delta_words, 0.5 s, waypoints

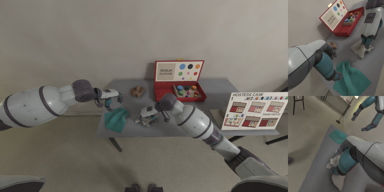R 23 653 341, 2 100 1, -99 1 14, 35, tips 21 20 153, 21 96 155, 9 55 92. L -200 540 402, 0 100 0, -56 0 -83, 70, tips 21 -13 153, 30 -103 154, 6 -103 154. Base. Head 0 48. Camera 732, 0 74 67, 100 0 0

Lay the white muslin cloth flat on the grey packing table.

R left 1 down 61 away 5 close 1t500500500i500500500m500500500 L right 0 open 1t500500500i500500500m500500500 B500500500 E500500
